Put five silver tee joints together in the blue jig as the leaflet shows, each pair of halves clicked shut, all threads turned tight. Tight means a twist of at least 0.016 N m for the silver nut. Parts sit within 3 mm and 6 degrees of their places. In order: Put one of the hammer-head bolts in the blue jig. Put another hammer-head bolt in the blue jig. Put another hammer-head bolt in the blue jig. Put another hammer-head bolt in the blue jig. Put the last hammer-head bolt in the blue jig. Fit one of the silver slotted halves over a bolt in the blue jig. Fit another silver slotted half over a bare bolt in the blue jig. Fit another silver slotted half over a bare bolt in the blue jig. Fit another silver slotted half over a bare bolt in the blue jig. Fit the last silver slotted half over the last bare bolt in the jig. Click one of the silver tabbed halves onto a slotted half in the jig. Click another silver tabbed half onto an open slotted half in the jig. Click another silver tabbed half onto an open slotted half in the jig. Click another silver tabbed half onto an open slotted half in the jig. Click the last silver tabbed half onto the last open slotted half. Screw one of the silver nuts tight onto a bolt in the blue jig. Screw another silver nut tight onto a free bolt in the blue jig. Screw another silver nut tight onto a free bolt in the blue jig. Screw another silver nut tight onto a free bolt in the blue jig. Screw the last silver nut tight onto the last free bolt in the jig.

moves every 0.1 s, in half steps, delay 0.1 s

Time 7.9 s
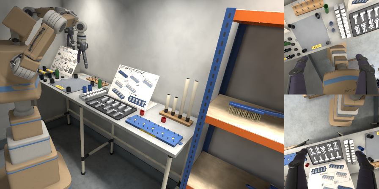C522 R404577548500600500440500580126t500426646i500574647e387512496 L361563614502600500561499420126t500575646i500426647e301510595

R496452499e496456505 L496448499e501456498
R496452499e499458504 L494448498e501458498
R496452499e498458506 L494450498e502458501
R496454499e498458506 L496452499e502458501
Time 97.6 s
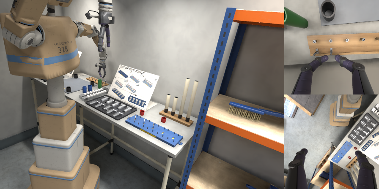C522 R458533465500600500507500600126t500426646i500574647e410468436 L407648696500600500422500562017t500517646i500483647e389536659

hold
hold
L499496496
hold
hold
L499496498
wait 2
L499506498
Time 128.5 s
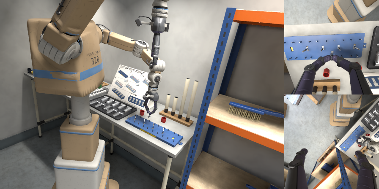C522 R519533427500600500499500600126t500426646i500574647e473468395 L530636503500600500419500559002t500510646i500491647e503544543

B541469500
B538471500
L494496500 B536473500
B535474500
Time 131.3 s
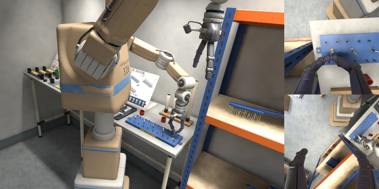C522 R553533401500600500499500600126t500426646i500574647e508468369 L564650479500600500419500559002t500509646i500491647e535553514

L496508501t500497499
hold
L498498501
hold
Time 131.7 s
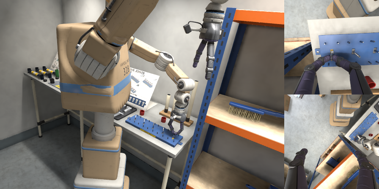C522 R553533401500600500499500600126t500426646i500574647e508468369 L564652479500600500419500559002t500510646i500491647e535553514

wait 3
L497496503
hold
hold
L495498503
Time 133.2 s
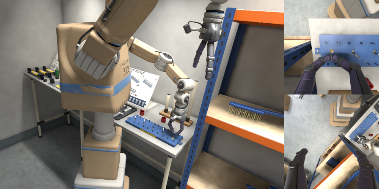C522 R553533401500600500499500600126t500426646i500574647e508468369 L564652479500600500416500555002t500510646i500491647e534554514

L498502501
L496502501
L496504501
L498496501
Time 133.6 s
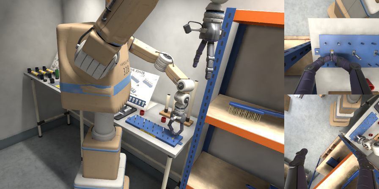C522 R553533401500600500499500600126t500426646i500574647e508468369 L564653479500600500416500555002t500509646i500491647e534555513

hold
hold
hold
hold
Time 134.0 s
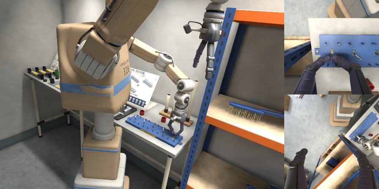C522 R553533401500600500499500600126t500426646i500574647e508468369 L564653479500600500416500555002t500509646i500491647e534555513

hold
L496494501
L496492501
hold
L497496497500504500500
L495498496
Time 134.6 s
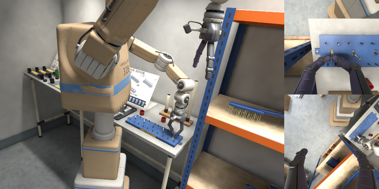C522 R553533401500600500499500600126t500426646i500574647e508468369 L564652478500600500417500556002t500509646i500491647e534554513

L494500498
L496502501
L498504501
hold
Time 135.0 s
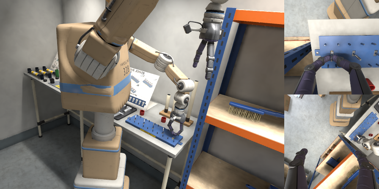C522 R553533401500600500499500600126t500426646i500574647e508468369 L564653478500600500417500556002t500509646i500491647e534555513

hold
hold
L498498501t500498499i500502499
Lt500499500i500501500
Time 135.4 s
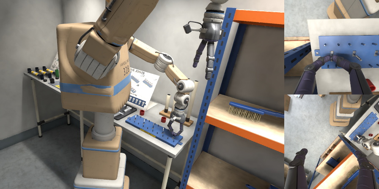C522 R553533401500600500499500600126t500426646i500574647e508468369 L564654478500600500417500556002t500510646i500491647e534555513

Lt500502500i500498500
Lt500505500i500496500
Lt500511500i500489500
Lt500518500i500482500
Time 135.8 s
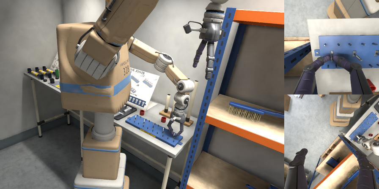C522 R553533401500600500499500600126t500426646i500574647e508468369 L564654478500600500417500556011t500515646i500487647e534555513

L496496501t500514500i500485500
hold
hold
hold
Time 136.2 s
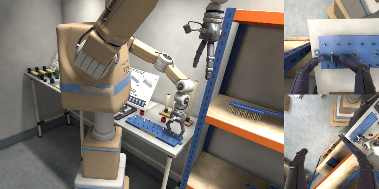C522 R553533401500600500499500600126t500426646i500574647e508468369 L564654478500600500417500556040t500529646i500472647e534555513

L498496501
L498492501
L498484501
L496472501
L496462501
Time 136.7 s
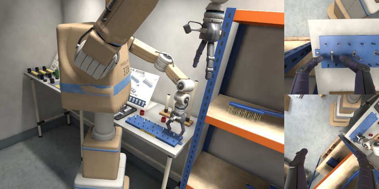C522 R553533401500600500499500600126t500426646i500574647e508468369 L564652478500600500417500556040t500529646i500472647e535553514

L498454501
L498458501
L498466501
L496480501
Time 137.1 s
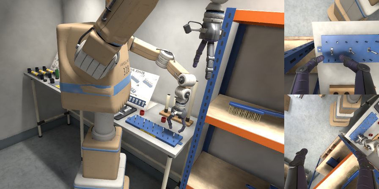C522 R553533401500600500499500600126t500426646i500574647e508468369 L564643478500600500417500556040t500529646i500472647e536549517

hold
L498494501
L498496501
hold
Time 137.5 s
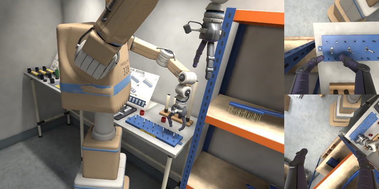C522 R553533401500600500499500600126t500426646i500574647e508468369 L564642478500600500417500556040t500529646i500472647e536548517

B501498504
B505491516
B511482533
B516474548
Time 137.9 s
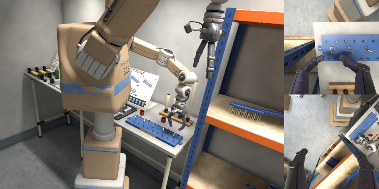C522 R556533403500600500496500600126t500426646i500574647e514468368 L564641479500600500416500554040t500529646i500472647e535549517

B519469559
B521466565
B522466565
B520469559
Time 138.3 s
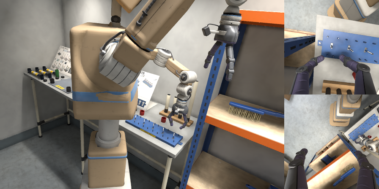C522 R573534406500600500478500598126t500426646i500574647e538468366 L566642483500600500407500538040t500529646i500472647e531549516

B517473550
B511481535
B506490519
hold
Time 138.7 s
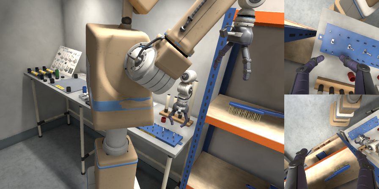C522 R584534411500600500465500594126t500426646i500574647e551468366 L567642487500600500403500525040t500529646i500472647e528549515

hold
hold
hold
hold
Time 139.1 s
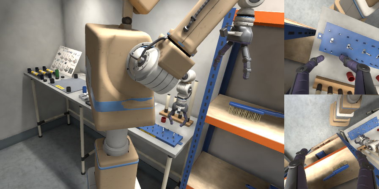C522 R583533412500600500465500594126t500426646i500574647e552468366 L567642487500600500403500525040t500529646i500472647e528549515

hold
hold
hold
Lt500501500i500499500
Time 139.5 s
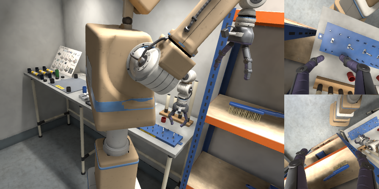C522 R584534412500600500465500594126t500426646i500574647e552468366 L567642487500600500403500525040t500529646i500472647e528549515

Lt500509503i500491502
Lt500524504i500475503
Lt500538502i500466502
Lt500535498i500467499
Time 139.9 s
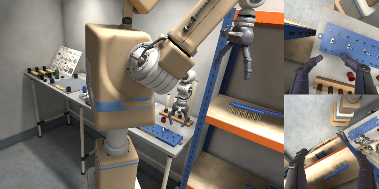C522 R584533412500600500465500594126t500426646i500574647e552468366 L567642487500600500403500525070t500544650i500457650e528549515

Lt500521496i500475496
Lt500511496
hold
Lt500504499
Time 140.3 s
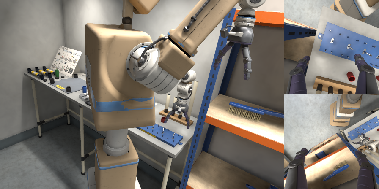C522 R583533412500600500465500594126t500426646i500574647e552468366 L567642487500600500403500525126t500573646i500428647e528549515

Lt500501500
L491496504500502500500t500491501i500508500
L473496513500508500500t500486500i500512500
L452498524500514500500t500488500i500512500
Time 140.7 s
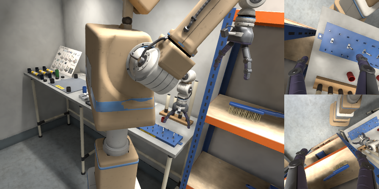C522 R584533412500600500465500594126t500426646i500574647e552468366 L566641488500600500404500526123t500571647i500431647e527549518

L431504533500516500500t500491499i500511499
L414510540500514500500t500494500i500511500
L402512546500512500500t500495500i500512500
L398508544500508500500t500495500i500512500
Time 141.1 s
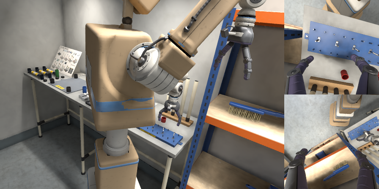C522 R583533412500600500465500594126t500426646i500574647e552468366 L551643495501600500407501537096t500558646i500446647e518551533

L396506544499506502500t500493500i500512496
L396504544t500492500i500512491e435498563
L395502543t500492500i500514485e429494561
L397500542t500492498i500511488e424496556
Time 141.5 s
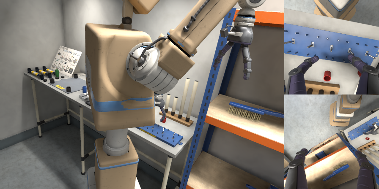C522 R583533412500600500465500594126t500426646i500574647e552468366 L528645505501600500408501540072t500550646i500462641e502551548

L397500542t500492494i500504493e417496552
L393500543t500491491i500503497
L394500539t500490489i500502499
L396498538t500489489
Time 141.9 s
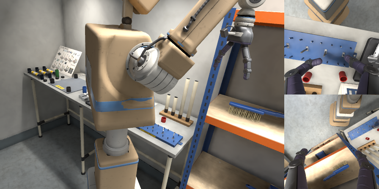C522 R583533412500600500465500594126t500426646i500574647e552468366 L506645515500600500408500540052t500539639i500470631e483550558

L394498539t500493497i500503499
L394498539500502500500t500505505i500501500
L397498536500506500500t500503502
L397498536500508500500t500498495
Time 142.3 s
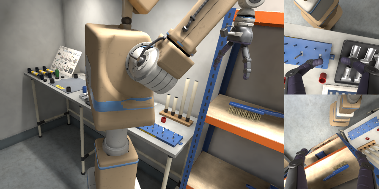C522 R583533412500600500465500594126t500426646i500574647e552468366 L483645524500600500409500541046t500534636i500472630e455544563

L398496538498508499500
L398494544498508499500t500495496
L399494549501510498500t500501500i500502499
L402492554501512498500t500498500i500500499e424436468
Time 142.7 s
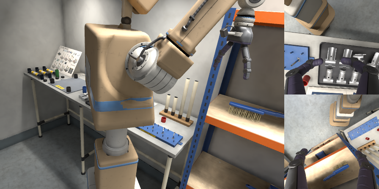C522 R583533412500600500465500594126t500426646i500574647e552468366 L462645533500600500411500546041t500530630i500472631e433530559

L406490561500510500500t500499500i500499500e435448465
L413490567500508500500i500499500e452456470
L416490570500508500500
L421492576500508500500
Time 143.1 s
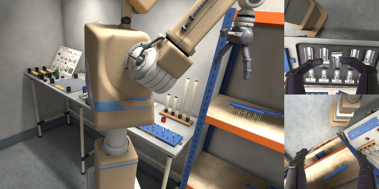C522 R583533412500600500465500594126t500426646i500574647e552468366 L442644548500600500415500552041t500529630i500472630e422520552

L424496579500506500500
L429504578501504498500
L432516574500504500500
L445528564502504501500
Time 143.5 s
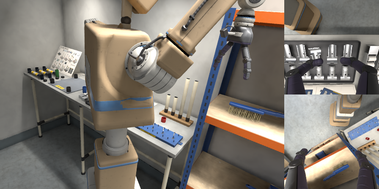C522 R583534412500600500465500594126t500426646i500574647e552468366 L426644565501600499417501556040t500529630i500472630e423520553

L462540546
L478542525
L491532510
L498518501
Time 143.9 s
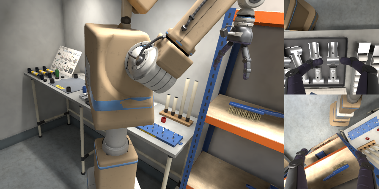C522 R583533412500600500465500594126t500426646i500574647e552468366 L419653574501600499418501557040t500529630i500472630e430530557

L499506498
hold
hold
hold
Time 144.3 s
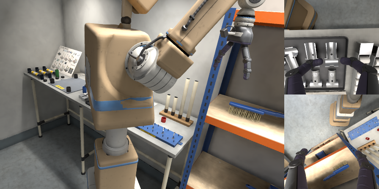C522 R583533412500600500465500594126t500426646i500574647e552468366 L419655574500600500418500557040t500529630i500472630e431531558

hold
hold
L502496494
hold
hold
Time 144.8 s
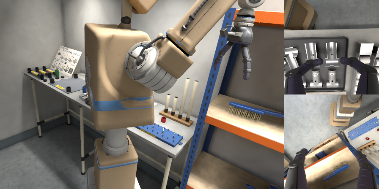C522 R583533412500600500465500594126t500426646i500574647e552468366 L419655574500600500418500557040t500529630i500472630e431531558

L500510500500502500500
L501524504
L501532504500502500500
L500532500500502500500
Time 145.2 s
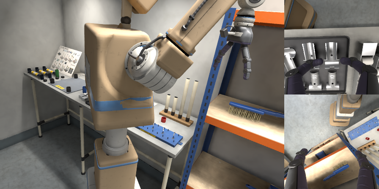C522 R583533412500600500465500594126t500426646i500574647e552468366 L419660575500600500419500558040t500529630i500472630e437538559

L499522496
L499512496
L499504496e499508498
hold
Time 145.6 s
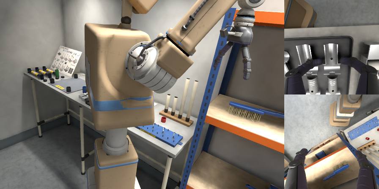C522 R583533412500600500465500594126t500426646i500574647e552468366 L419664575500600500419500558040t500529630i500472630e439543559

hold
hold
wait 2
Lt500495500i500505501
hold
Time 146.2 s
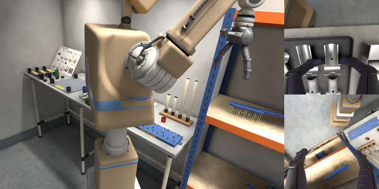C522 R583534412500600500465500594126t500426646i500574647e552468366 L419664575500600500419500558040t500529630i500472630e439542559

Lt500495500i500505500
Lt500497500i500505500
Lt500502499i500501499
Lt500501498i500504498
Lt500498498i500507497
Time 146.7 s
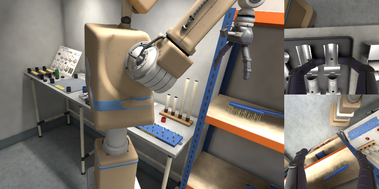C522 R583533412500600500465500594126t500426646i500574647e552468366 L419664575500600500419500558032t500525630i500477631e439542559

Lt500496498i500508496
L499492498t500497499i500505498
L499484498t500497500i500504500
L499470498t500497500
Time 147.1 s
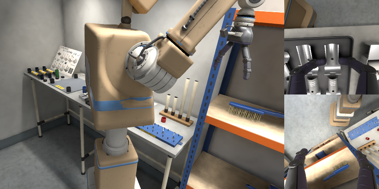C522 R583533412500600500465500594126t500426646i500574647e552468366 L419663575500600500419500558027t500524629i500480629e438541559

L499452498t500496499i500505499
Re501502504 L507436491t500495499i500507498e463426492
L522422481t500494498i500508497e464418486
L543428471i500509497
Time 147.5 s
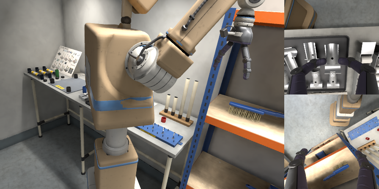C522 R583533412500600500465500594126t500426646i500574647e552468366 L420652574500600500419500558026t500523630i500480631e431526557

L568450457i500509496
L581476448
L584492444
L586498445
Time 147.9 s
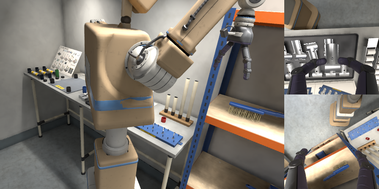C522 R583534412500600500465500594126t500426646i500574647e553468366 L435644564500600501419500559026t500523630i500480631e428518556

L588498444
L588496444
L588494444
L589494442
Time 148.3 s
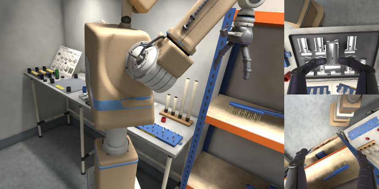C522 R583533412500600500465500594126t500426646i500574647e553468366 L454644553500600500419500558026t500523630i500480631e432523558

L587494439
L586494439
L584496438
L584496438
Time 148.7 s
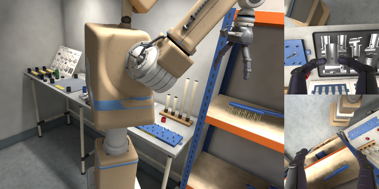C522 R583533412500600500465500594126t500426646i500574647e552468366 L473643540500600500419500558026t500523630i500480631e442535561

L584496438
L583496442
L581498448e606556492
L569504459
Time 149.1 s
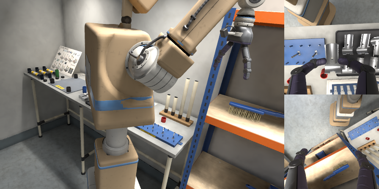C522 R583533412500600500465500594126t500426646i500574647e552468366 L492643528501600499419501558026t500523630i500480631e461549561

L554514469
L533520478
L514520487
L504514495502500501500
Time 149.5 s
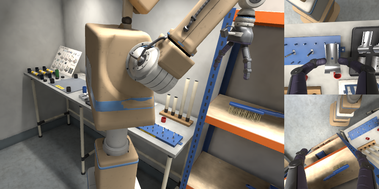C522 R583533412500600500465500594126t500426646i500574647e552468366 L502646522500600500419500558026t500523630i500480631e471555559

hold
hold
hold
hold
L501498498
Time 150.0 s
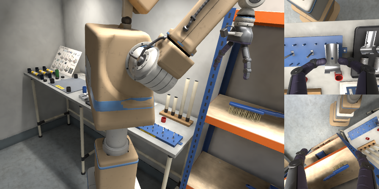C522 R583533412500600500465500594126t500426646i500574647e552468366 L503648522500600500419500558026t500523630i500480631e472556558

L501502498
L499502498
L499502498
L499504498
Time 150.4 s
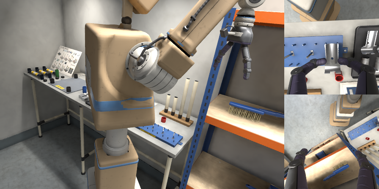C522 R583533412500600500465500594126t500426646i500574647e552468366 L503649522500600500419500558026t500523630i500480631e472556558

L499506498
L499506498
L499506498
L499506498
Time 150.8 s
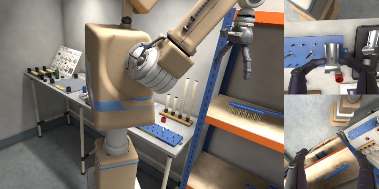C522 R583533412500600500465500594126t500426646i500574647e552468366 L503651522500600500419500558026t500523630i500480631e472557558

L499506498
L499506498
L499508498
L499508498
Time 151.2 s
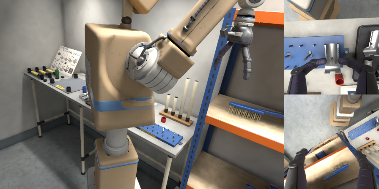C522 R583533412500600500465500594126t500426646i500574647e552468366 L503653522500600500419500558026t500523630i500480631e471558557

L499508498
L499508498
L499508498
L499508498
